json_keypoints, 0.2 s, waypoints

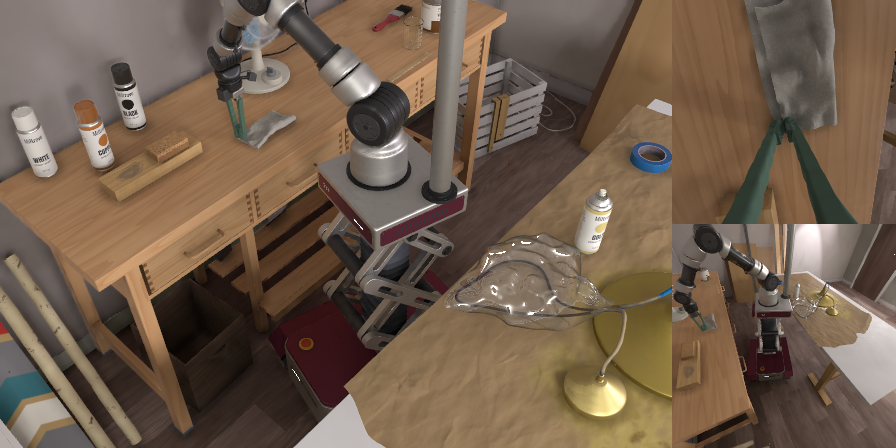R 230 -473 879, -2 6 -100, -39 92 6, 0. Camera 789 1157 2111, -34 -64 -69, -87 50 -3
{"arm": {"points": [232.6, -480.1, 998.7, 234.1, -482.5, 878.3, 226.1, -463.8, 879.5]}}

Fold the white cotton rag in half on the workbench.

{"arm": {"points": [232.7, -480.4, 1002.2, 237.7, -489.4, 881.3, 223.4, -455.9, 883.7]}}
